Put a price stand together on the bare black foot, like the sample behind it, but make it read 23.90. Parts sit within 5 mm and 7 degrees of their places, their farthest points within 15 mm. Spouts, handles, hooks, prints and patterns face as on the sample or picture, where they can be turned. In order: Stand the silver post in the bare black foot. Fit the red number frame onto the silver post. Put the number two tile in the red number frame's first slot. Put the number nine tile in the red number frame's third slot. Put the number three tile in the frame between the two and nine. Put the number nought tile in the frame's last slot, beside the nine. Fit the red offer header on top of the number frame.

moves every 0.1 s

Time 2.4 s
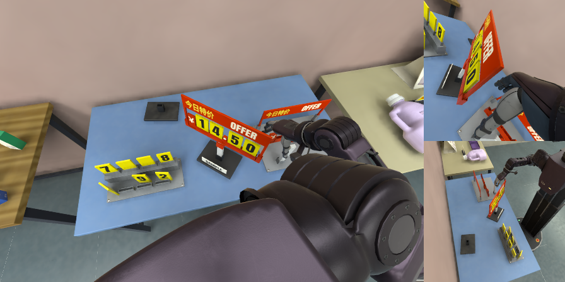C560 R552619322500600500450500586081t513490603i518589604m503590605r489590602l476588586e596590246

R499500500
R506501505499502501500
R518504513498504504500
R531506520497507508500
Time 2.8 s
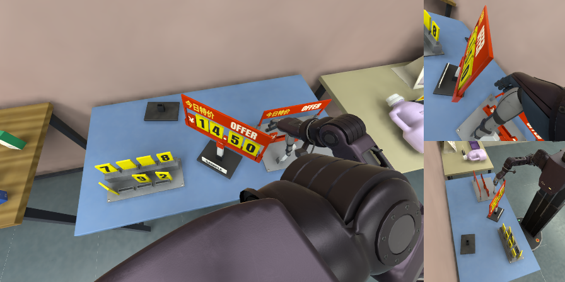C560 R555620325497600499452500588081t513490603i518589604m503590605r489590602l476588586e596589247

R540508522496510511500
R544508521496512512500
R544508517495513512500
R542507512495512512500
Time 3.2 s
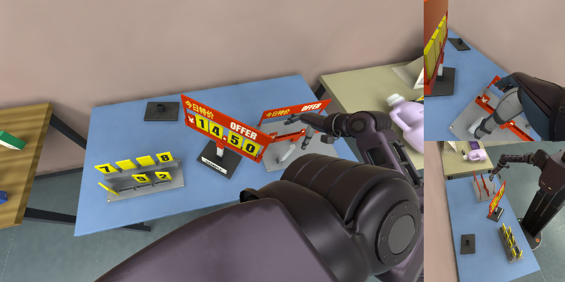C560 R574624333478597493468499595081t513490603i518589604m503590605r489590602l476588586e598588248

R541507509496510511500
R536506505497508508500
R530505503498506505500
R523504501
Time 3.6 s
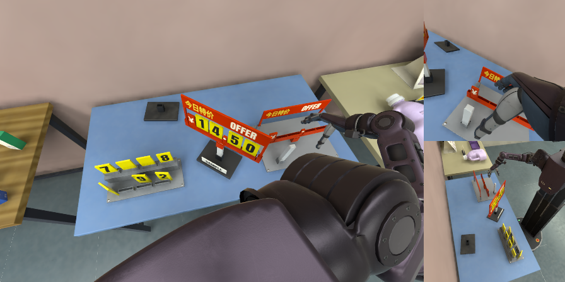C560 R588626335466594493478500598081t513490603i518589604m503590605r489590602l476588586e598588250

R516503501
R509502500
hold
R500500500
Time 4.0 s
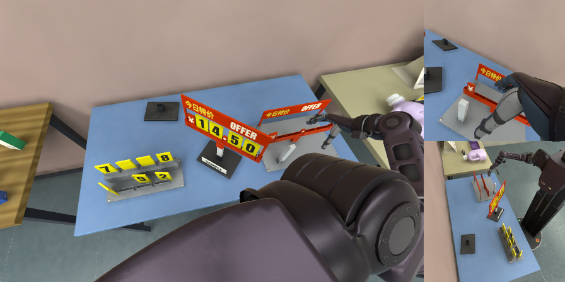C560 R592627335467594493478500598081t513490603i518589604m503590605r489590602l476588586e599587251

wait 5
R497499501
hold
hold
hold
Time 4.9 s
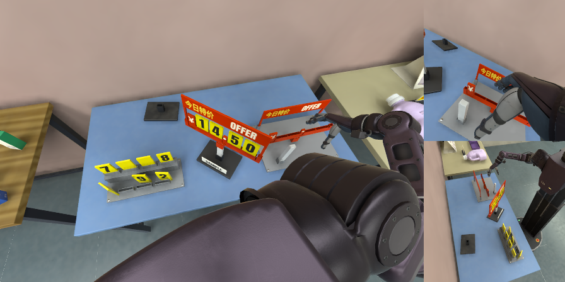C560 R592627335467594493478500598081t513490603i518589604m503590605r489590602l476588586e599587251

R490508498t500506501i500494501m500493500r500493500l500495503
R482516497t500512501i500488501m500488500r500488500l500491504
R476523496t500512501i500487501m500488500r500488500l500491504
R474524496t500512500i500489500m500488500r500488500l501492503
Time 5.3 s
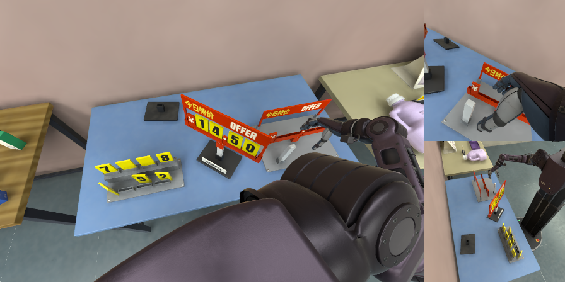C560 R586632334467594493478500598066t513500605i518578606m503579605r490579602l476580590e596590250

R475525496t500511500i500489500m500488500r500488500l501489502
R478524496t500512500i500490500m500488500r500488500l500491501
R485523497t500504500i500499500m500499500r500495500
R491520498t501518497i500492499m500496499r500496500l500495500
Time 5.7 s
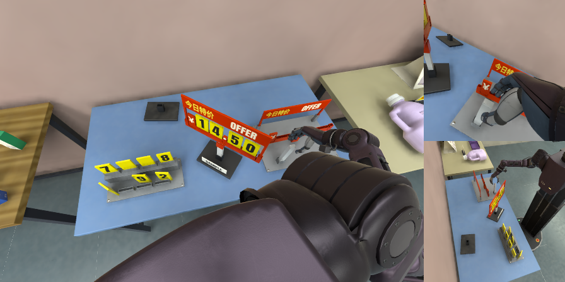C560 R578642332467594493478500598042t513512605i518567606m503567605r490566602l477569591e592595248

R496517500t500503500i500496500m500496500r500497500
R498513500t500501500i500496500
R498508500t500508499i500494499m500497500
Rt500498500i500499500m500499500l500499500
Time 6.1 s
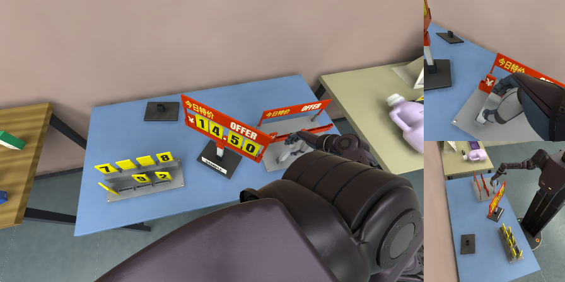C560 R577648332467594493478500598031t513519604i518561605m503563605r490563602l477565592e590598248

Ri500501500
hold
hold
Rt501512501i500492501m500490501
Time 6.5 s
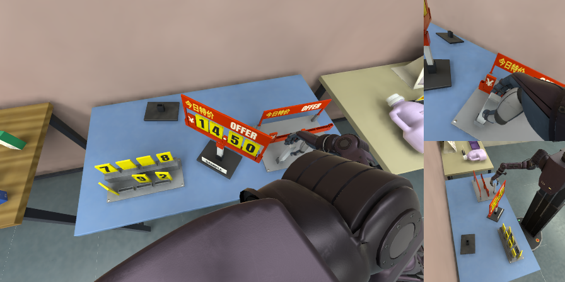C560 R577648332467594493478500598033t513516604i518562605m503563605r490563602l477564592e590598248

Rt501514500m500491501
Rt501512500i500492500m500490500
Ri500491499m500492499
hold
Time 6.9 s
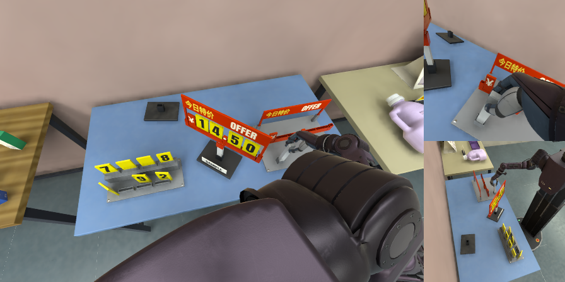C560 R577648332467594493478500598012t514528605i518553606m503552606r490563602l477564592e590598248

Rt500504499i500491498m500492498
Rt500508498i500489497m500490497
Rt500512497i499488497m500490496
Rt500517495i499488496m501491496
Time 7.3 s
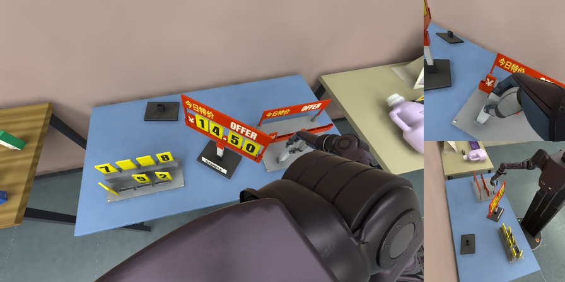C560 R577648332467594493478500598009t514525606i518548606m503547606r490563602l477564592e590598248

Rt500522492m501493495
Rt500524491i499492496m501495495
hold
hold
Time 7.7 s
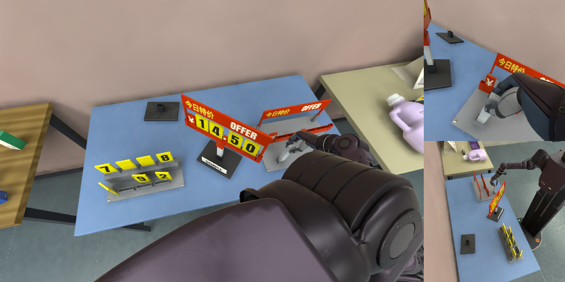C560 R577648332467594493478500598009t513528605i518549606m503549605r490563602l477564592e590598248

R499482500
R497464501
R490457504500501500500
R480459507500502500500
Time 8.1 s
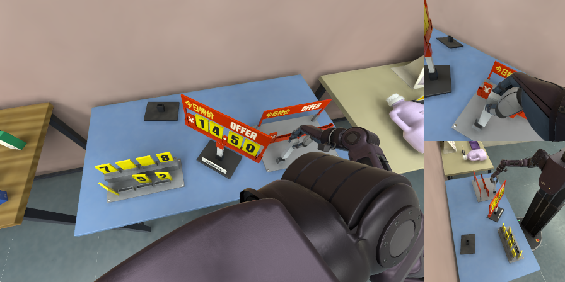C560 R576637333467594493479500598009t513528605i517550606m503549605r490563602l477564592e593594247

R469464512500502500500
R461467516501503500500
R456470518501504501500
R453473519501504501500e497509530
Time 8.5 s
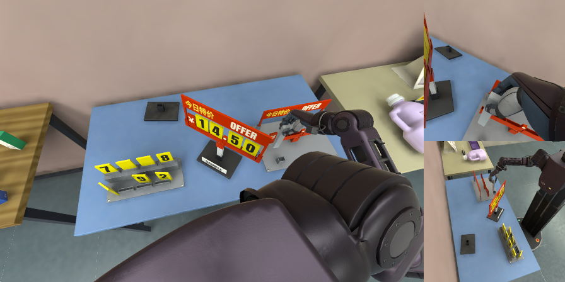C560 R562623338466594495483499599009t513528605i517550606m503549605r490563602l477564592e594594253

R452476521501504501500e501503538
R453478523501504500500e506494545
R452479525500504501500e509485552
R452480526500504501500e506480558
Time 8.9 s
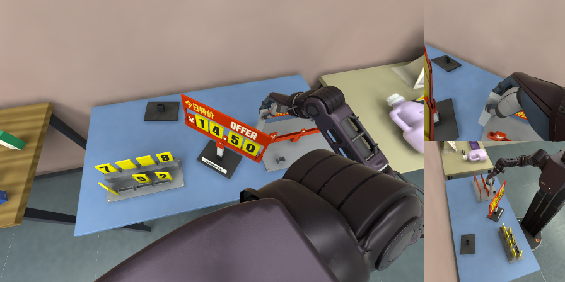C560 R543614348466594498489498599009t513528605i517550606m503549605r490563602l477564592e596592271

R452482527501505501500e502477560
R452484528501505501500e496472563
R453486529501504501500e489472563
R455487531501504501500e478482558
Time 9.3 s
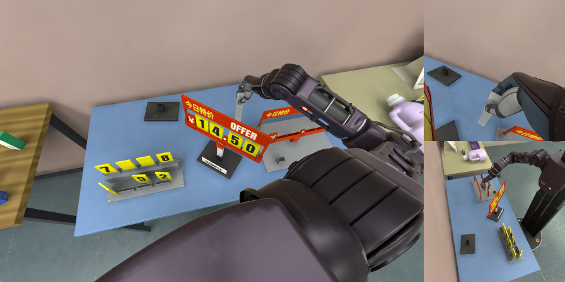C560 R524607359465594501495497600009t513528605i517550606m503549605r490563602l477564592e594582297

R456488532501504501500e467494551
R456489532501503501500e462500544
R458491530500502501500e462500538
R463493527500502500500e465498531
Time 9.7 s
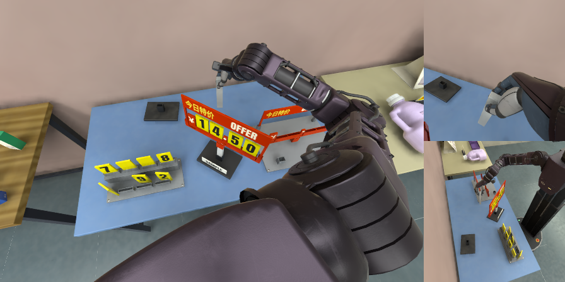C560 R507603372465594503500496600009t513528605i517550606m503549605r490563602l477564592e581580315

R468494523e470497525
R474495518e476496519
R484497510e487498510
R494498503501500501500
